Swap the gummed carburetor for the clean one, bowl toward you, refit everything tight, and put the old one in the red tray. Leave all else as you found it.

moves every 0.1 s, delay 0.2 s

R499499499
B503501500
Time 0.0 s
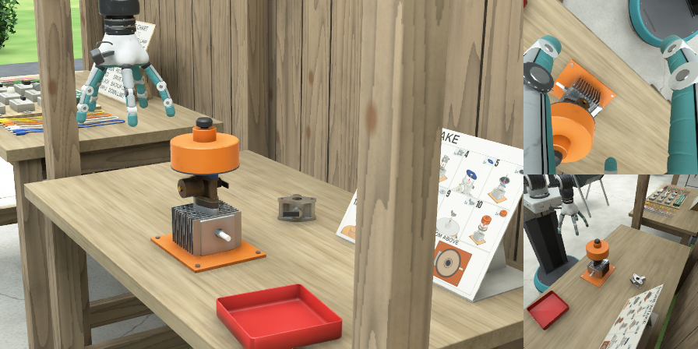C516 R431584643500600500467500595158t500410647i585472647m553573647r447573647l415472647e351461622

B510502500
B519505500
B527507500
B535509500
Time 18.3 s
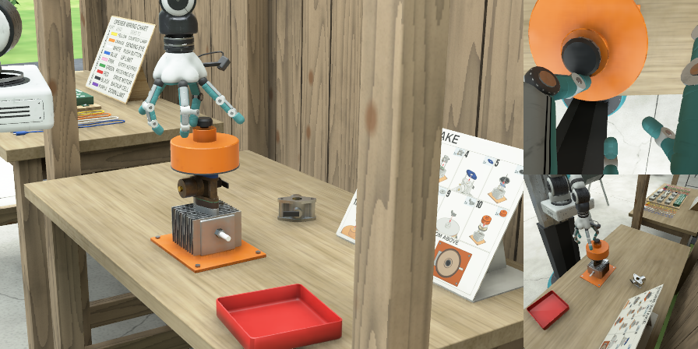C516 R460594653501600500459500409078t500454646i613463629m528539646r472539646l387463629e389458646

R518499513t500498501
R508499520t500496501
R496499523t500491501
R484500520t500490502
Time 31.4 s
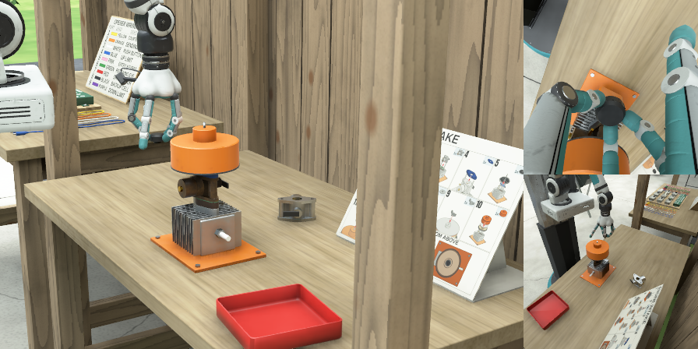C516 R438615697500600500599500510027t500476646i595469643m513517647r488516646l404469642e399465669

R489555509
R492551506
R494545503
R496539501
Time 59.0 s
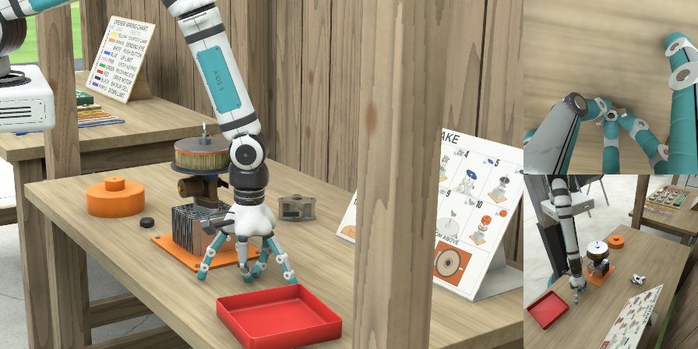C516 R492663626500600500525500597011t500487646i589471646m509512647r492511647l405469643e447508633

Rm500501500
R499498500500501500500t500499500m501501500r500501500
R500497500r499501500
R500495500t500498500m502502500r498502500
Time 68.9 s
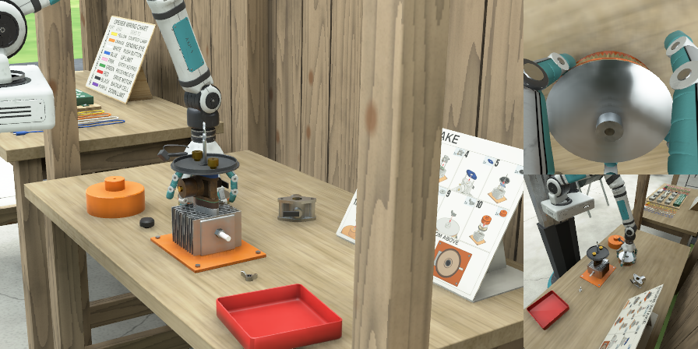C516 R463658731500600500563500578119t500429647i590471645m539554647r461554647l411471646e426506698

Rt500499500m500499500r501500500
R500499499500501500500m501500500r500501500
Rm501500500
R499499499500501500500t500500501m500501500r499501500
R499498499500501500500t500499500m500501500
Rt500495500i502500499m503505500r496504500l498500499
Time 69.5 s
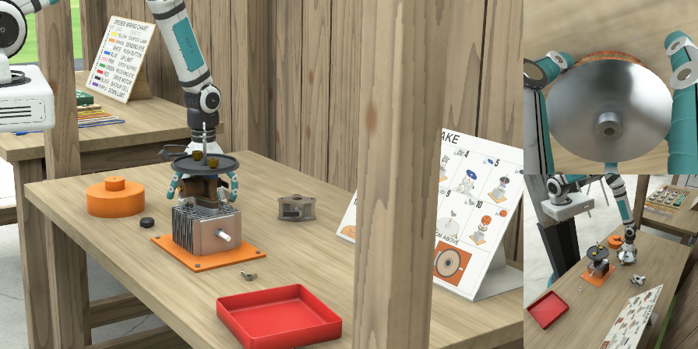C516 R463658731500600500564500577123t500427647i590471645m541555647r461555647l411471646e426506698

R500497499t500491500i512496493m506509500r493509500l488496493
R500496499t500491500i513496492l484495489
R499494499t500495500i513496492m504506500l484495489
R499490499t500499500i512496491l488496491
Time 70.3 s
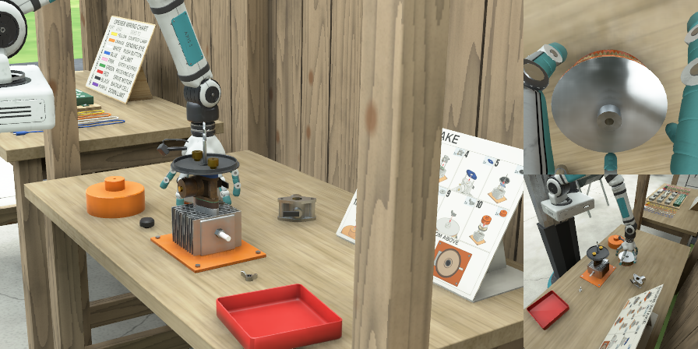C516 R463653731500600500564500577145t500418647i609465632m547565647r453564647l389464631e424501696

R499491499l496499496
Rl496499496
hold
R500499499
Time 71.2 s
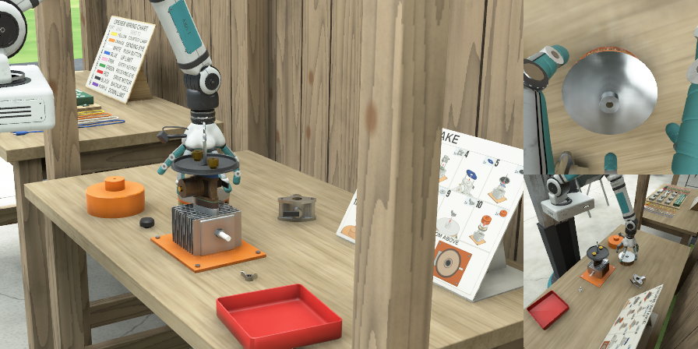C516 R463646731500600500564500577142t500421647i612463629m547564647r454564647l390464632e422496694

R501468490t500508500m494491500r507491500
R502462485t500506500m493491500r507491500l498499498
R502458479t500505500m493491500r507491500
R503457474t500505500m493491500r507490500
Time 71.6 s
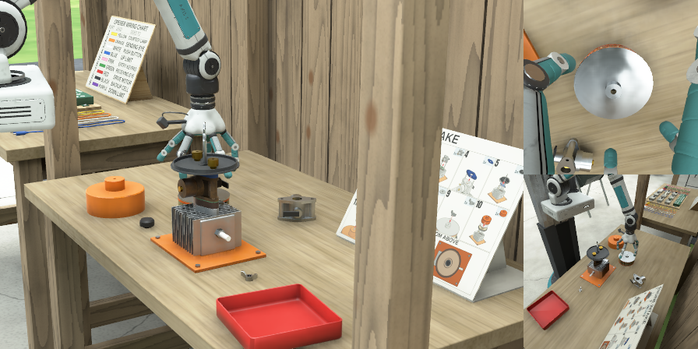C516 R463636729500600500564500577122t500431647i612463629m541557647r460555647l389464631e419489690

R504459470499501500500t500507500m493491500r507490500
R504461466499505500500t500508500m493490500r507490500
R505462464500510501500t500508500m493490500r507490500
R505464462500513501500t500508500m493490500r507490500
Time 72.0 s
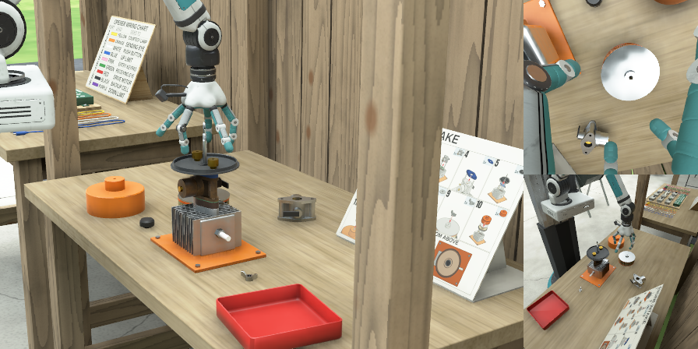C516 R465615717500600500565500576097t500438647i612463629m532545647r469543647l389464631e410474675

R505467460499514500500t500509500m493490500r507490500
R506469458499514500500t500510500m493490500r507490500
R506471456500514500500t500511500m493490500r507491500
R506473455500514500500t500511500m493490500r507491500
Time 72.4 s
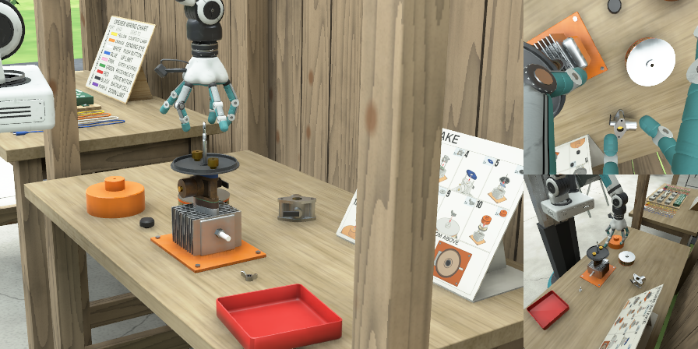C516 R467602702500600500577500563074t500447647i612463629m525534647r476533647l389464631e404467666

R506476454499514500500t500511500m497495500r503496500
R506481454499513500500t500511500m496495500r503496500
R506485455499513500500t500511500
R506493458499512500500t500506500
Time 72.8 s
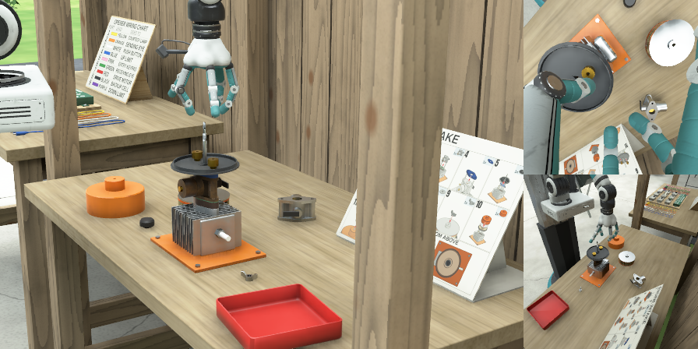C516 R470589680500600501590500543047t500463647i612463629m517524647r483523647l389464631e395461653

R505502463500510500500t500506500
R503514474500508500500t500503499m498497499r502497499
R502522486499506500500t500507497i497501503m496495497r504495497l501500500
R501523495499503500500t500502500i501500500m500500499r500500499l498499498
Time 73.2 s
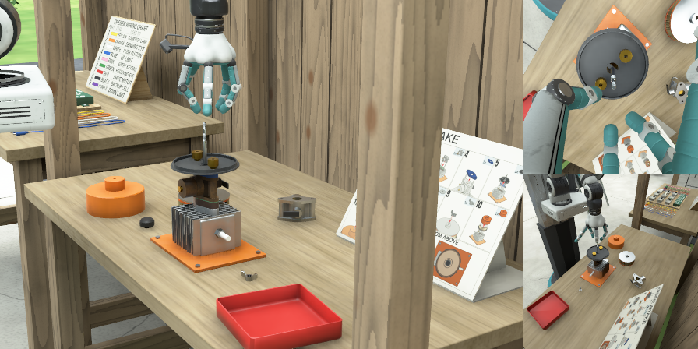C516 R472587664500600501596500528038t500471647i612463629m515521647r485521647l389464631e394460649

R499520499r499502501l497499497
R499516499m502503501l496499496
R499511499m501501501
R499505499
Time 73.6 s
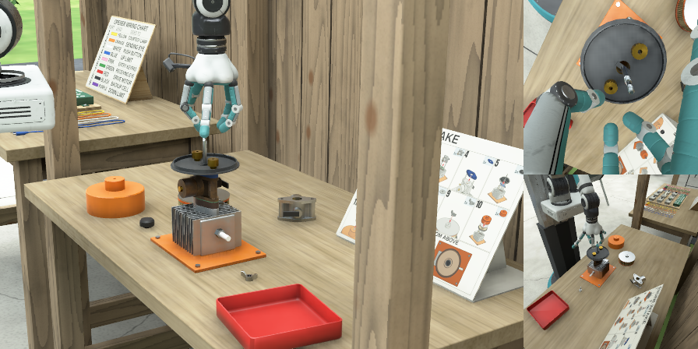C516 R473597661500600500597500523032t500475646i613463629m514519646r486519646l389464631e401463650

Rl498499498
hold
hold
R499508500500487500500l497499497
R499517500500474500500
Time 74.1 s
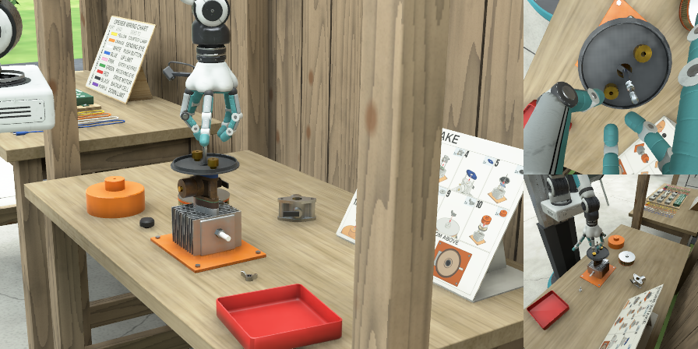C516 R473600661500600500597500523035t500475647i611464631m515521647r485521647l389464631e403464650

R499520499500469500500
R499519499500469500500
R499518499500472500500
R499514499500477500500
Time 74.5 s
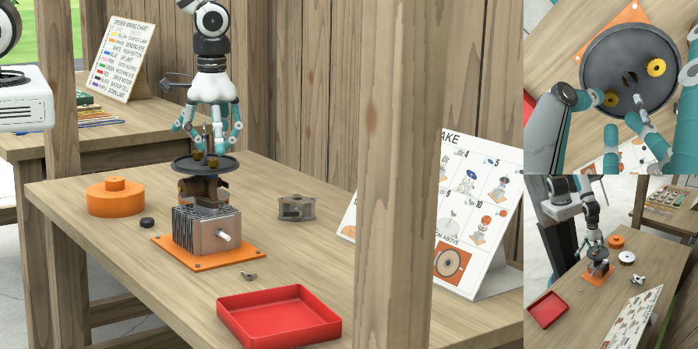C516 R473606661500600500585500553035t500475647i611464631m515521647r485521647l389464631e408466651

R499507499500487499500
R499502499
hold
hold
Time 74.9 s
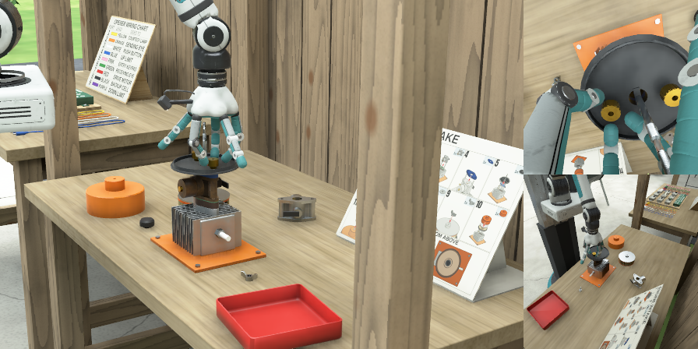C516 R473613661500600500563500578035t500475647i611464631m515521647r485521647l389464631e412468651

R498499514
R499499524
R513499507
R525497484
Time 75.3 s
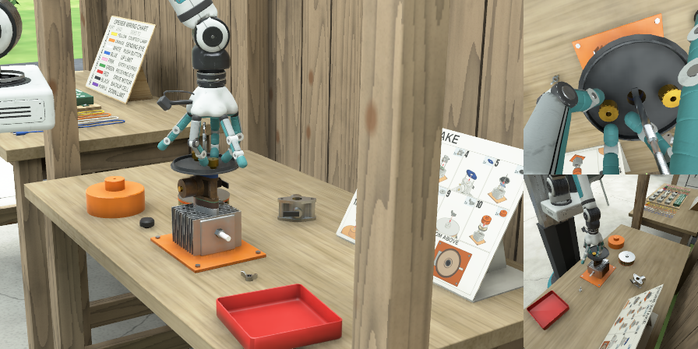C516 R472613665500600500563500578035t500474647i611464631m515521647r485521647l389464631e412469654

R512488482501499499500t500505498
R488483493t500510496
R479495511
R489512520500500500500t500501500
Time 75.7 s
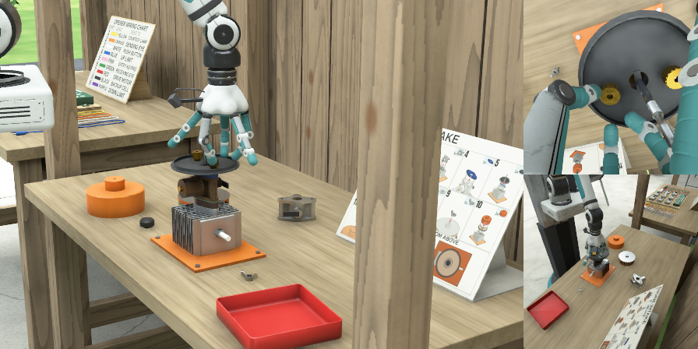C516 R477611662500600500563500578036t500472648i611464631m515521647r485521647l389464631e413469652

R512513504t500499501
R526503483
R514488481
R490482492t500509497
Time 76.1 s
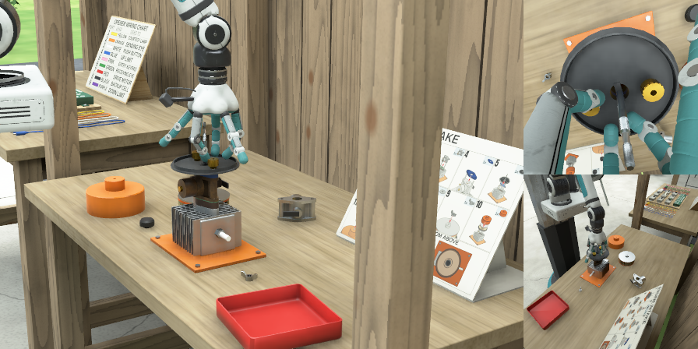C516 R473613666498600500563501578035t500474647i611464631m515520647r485521647l389464631e413469654

R480495511t500505498
R489512520t500501499
R512513504
R526503483
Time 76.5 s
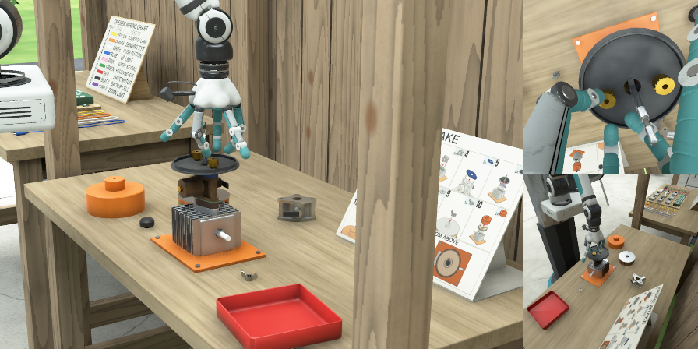C516 R472610665500600500563500578034t500475646i611464631m515520647r485521647l389464631e411468654

R514488481t500501500
R490482492t500509498
R480495511t500505499
R489512520t500501500
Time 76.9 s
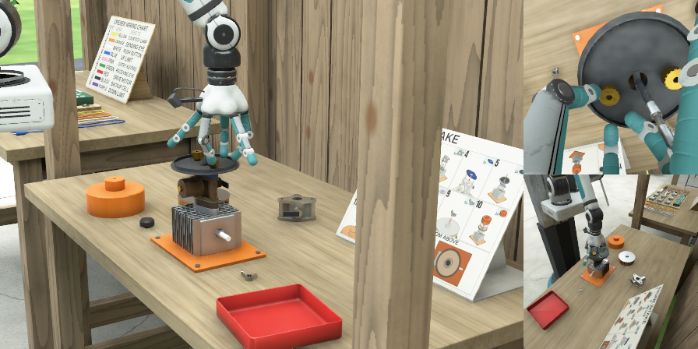C516 R477611662499600500563500578037t500471647i611464631m515520647r485521647l389464631e413469652

R511513504
R526502483
R514488481
R490483492t500509497
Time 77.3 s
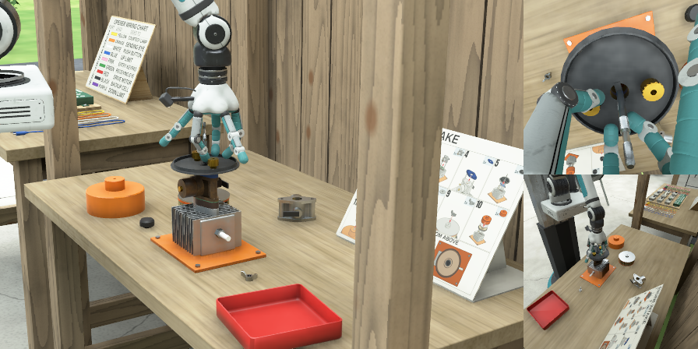C516 R474612665498600499563501578039t500469649i611464631m515520647r485521647l389464630e415470653

R480496511
R489512520
R511512504
R526502483t500499500
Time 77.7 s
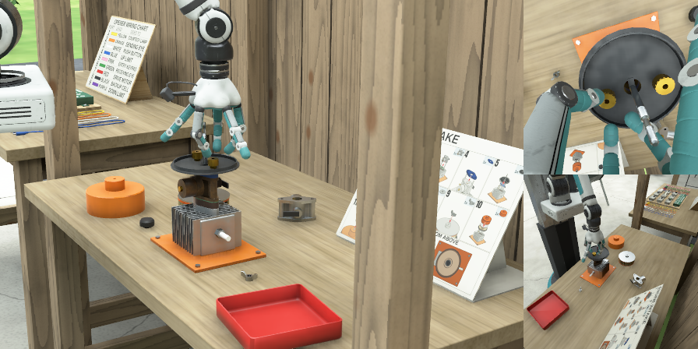C516 R473609664500600500563500578034t500475647i611464631m515520647r485521647l389463630e410467652

R514488481
R490483492t500509497
R480495511
R489511520
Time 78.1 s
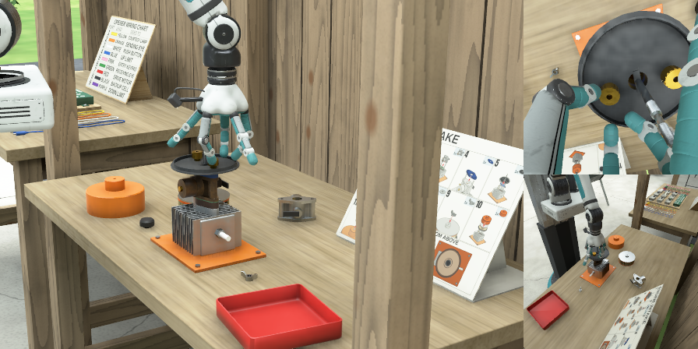C516 R477611662499600500563500578037t500471648i611464631m515520647r485521647l389463630e413469652

R511513504t500500501
R526503483t500499500
R514488481t500501500
R490483493t500509497
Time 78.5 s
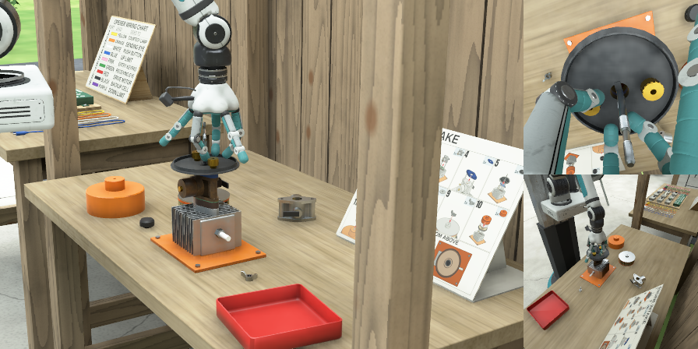C516 R474612665498600499563501578038t500469649i611464631m515520647r485521647l389463630e415470653

R480495511
R489511520
R511513504
R526503482t500499500
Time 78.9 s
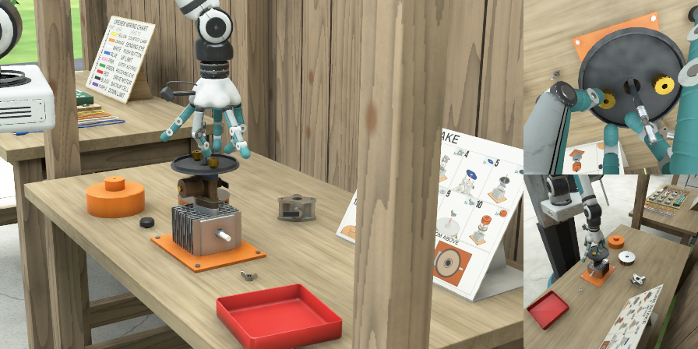C516 R472610665500600500563500578034t500475647i611464631m515520647r485521647l388463630e411468654

R514488480t500501500
R490482493t500509497
R480495511
R489512520t500501500
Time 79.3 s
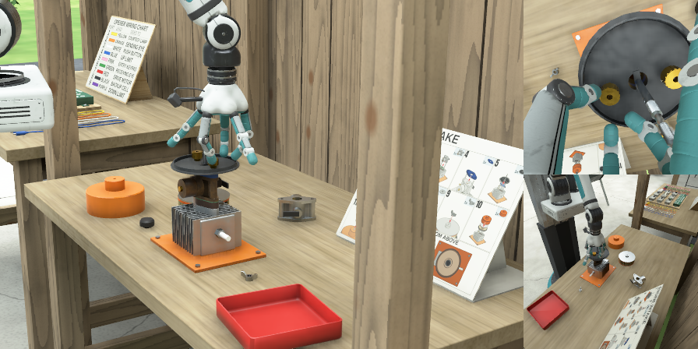C516 R477610662499600500563500578037t500471648i611464631m515520647r485521647l388463630e413469652

R511513504
R526502483
R514488480
R490481490t500509497
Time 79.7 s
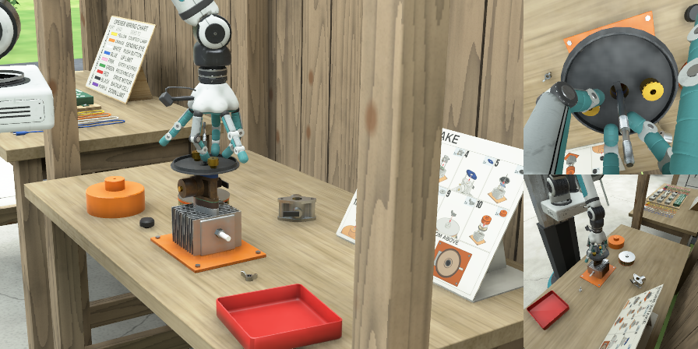C516 R474612665498600499563501578039t500469649i611464631m515520647r485521647l388463630e414470653

R483485498t500504498
Rt500501499
R499499499
hold
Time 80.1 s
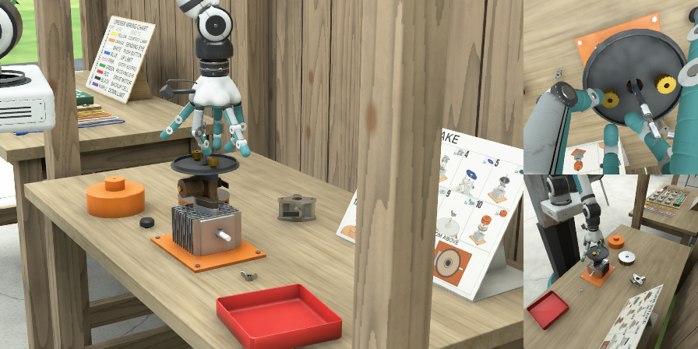C516 R473607662500600500563500578034t500475646i611464631m515520647r485521647l388463630e408466651

hold
hold
R496509512
R496518522
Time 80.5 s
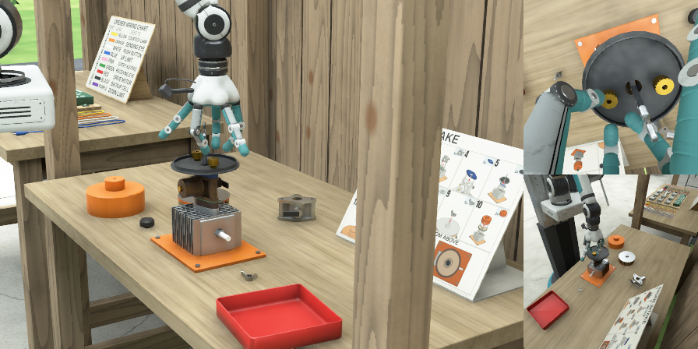C516 R473607662500600500563500578034t500475646i611464631m515520647r485521647l388463630e408466651

R512514505
R525502483
R513488481t500502500
R489483493t500509498
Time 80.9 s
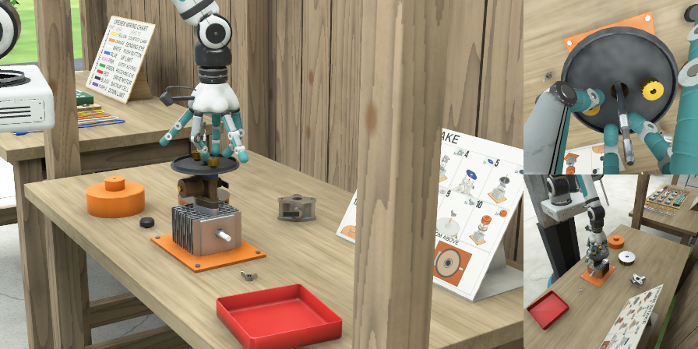C516 R473612666498600500563501578036t500473647i611464631m515520647r485521647l388463630e413469654

R480496511t500504499
R489512520t500501500
R512513504
R526502483t500499500
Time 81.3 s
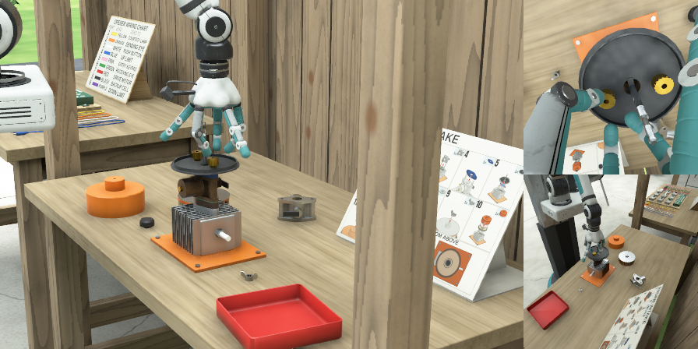C516 R472610665500600500563500578034t500475647i611464631m515520647r485521647l388463630e411468654

R513488480
R490483492t500509497
R480495511t500505498
R489511521t500501500
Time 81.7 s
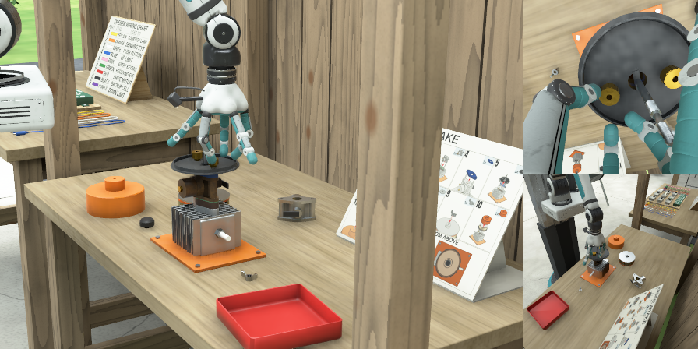C516 R477610662499600500563500578037t500471648i611464631m515520647r485521647l388463630e413469652

R512513504
R527503482
R513488480
R489482493t500509497
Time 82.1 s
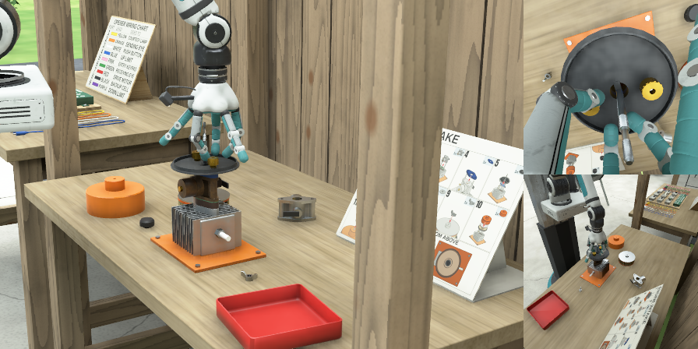C516 R474612665498600499563501578039t500468649i611464631m515520647r485521647l388463630e414470653

R480495511t500504498
R489512520t500501500
R512513504
R527502483t500499500
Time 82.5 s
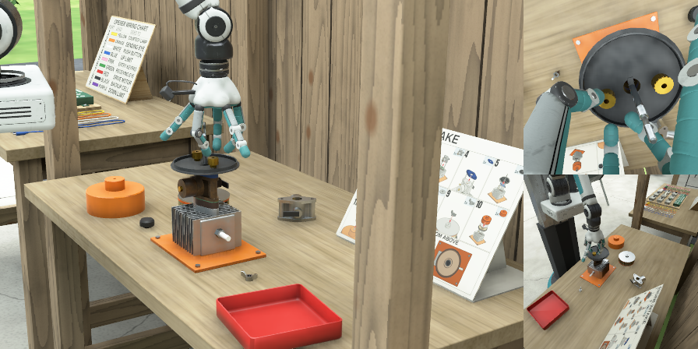C516 R472609665500600500563500578034t500475646i611464631m515520647r485521647l388463630e411468654

R513488481
R489483493t500510497
R480495511
R489511520t500501500
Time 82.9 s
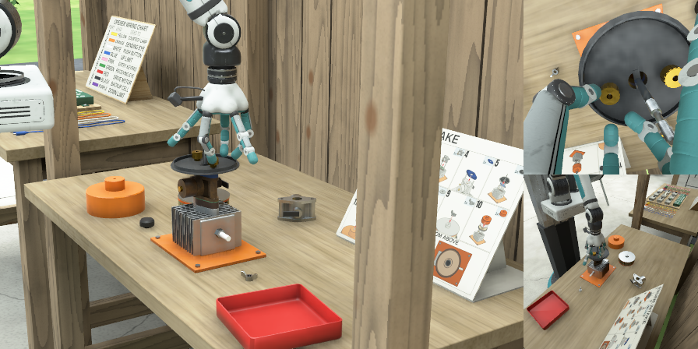C516 R477610662499600500563500578037t500471648i611464631m515520647r485521647l388463630e413469652

R512513504
R527503482
R514488480
R489482492t500509497
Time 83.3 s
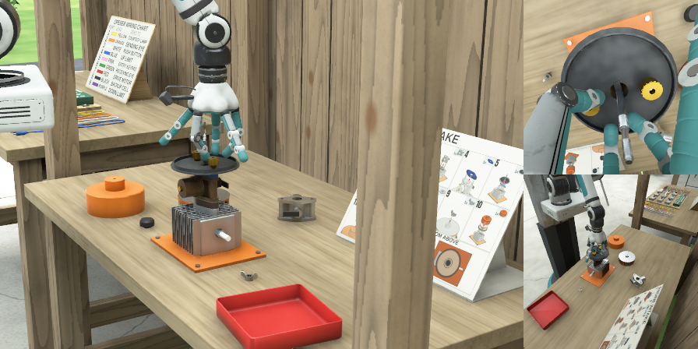C516 R474612665498600499563501578039t500469649i611464631m515520647r485521647l388463630e414470653

R479495511t500504498
R489512521t500501500
R512513504
R527502482
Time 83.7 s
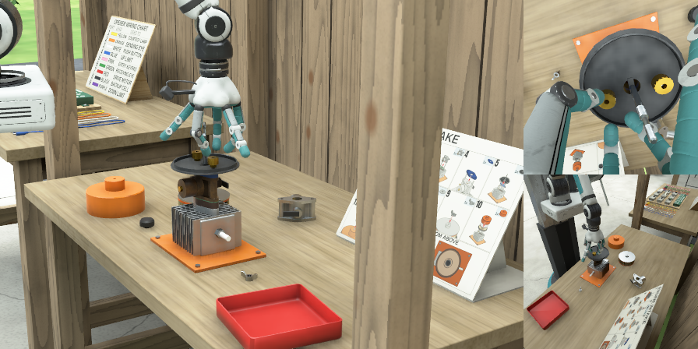C516 R472609665500600500563500578034t500475646i611464631m515520647r485521647l388463630e411468654

R514488480
R489483493t500509497
R480495511t500504498
R489511520t500501499
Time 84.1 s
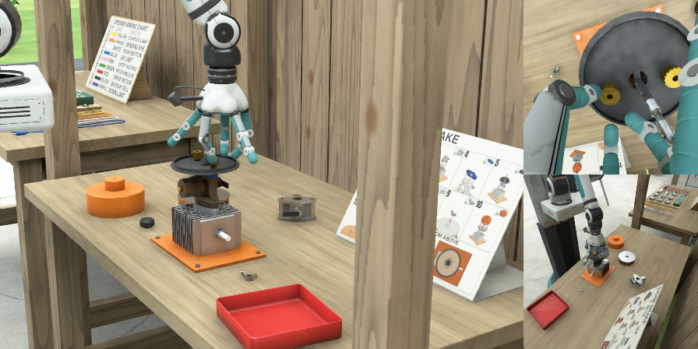C516 R476609662499600500563500578035t500474647i611464631m515520647r485521647l388463630e410467651

R512513504t500499500
R527503483
R514488480
R489482492t500510497
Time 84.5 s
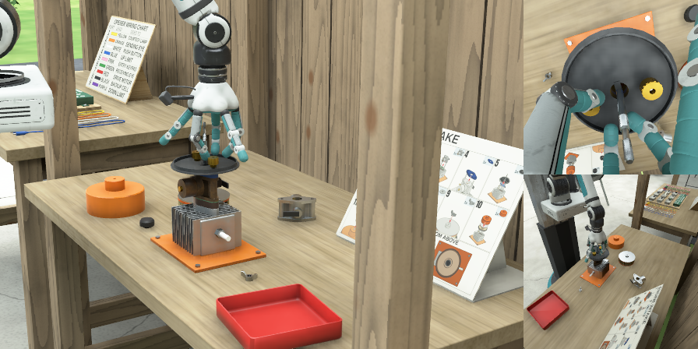C516 R473612666498600500563501578035t500473647i611464631m515520647r485521647l388463630e413469654

R479495511
R489512521t500501500
R512513504
R527502482
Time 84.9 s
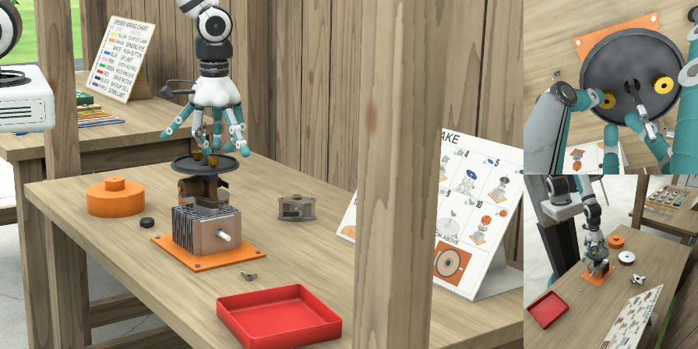C516 R473608664500600500563500578034t500475646i611464631m515520647r485521647l388463630e409467652

R513488480
R489481491t500509497
R483485498
hold
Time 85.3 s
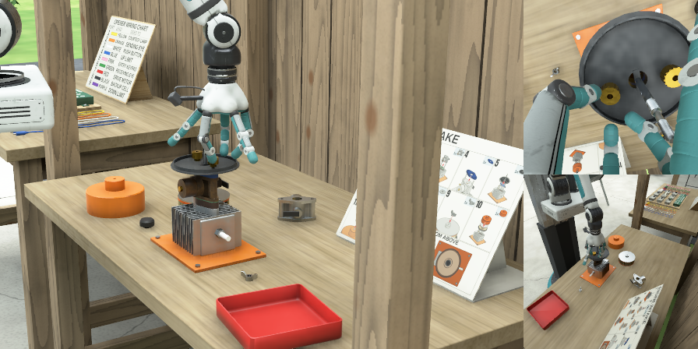C516 R476609661499600500563500578035t500473647i611464631m515520647r485521647l388463630e410467651

R499499499t500499500
Rt500499500
R499500501
R496509512
